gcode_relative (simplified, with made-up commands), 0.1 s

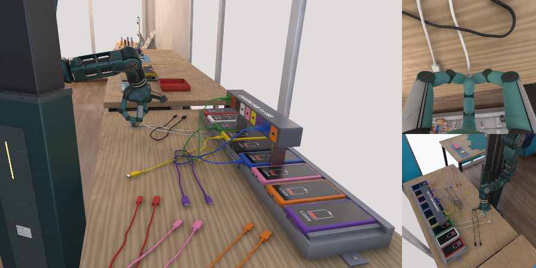R 233 -110 40, -6 21 -98, -96 24 11, 8, tips 0 -15 137, 13 8 137, 5 -3 126. Base. Camera -693 -624 412, 90 25 -36, 28 -96 4

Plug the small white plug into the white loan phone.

G91 G1 X-19.0 Y-12.2 Z0.4 A0.4 B0.8 C2.6 S0.0
M100 (thumb) 0.0 2.0 -1.0
M100 (index) -1.0 -1.0 -2.0
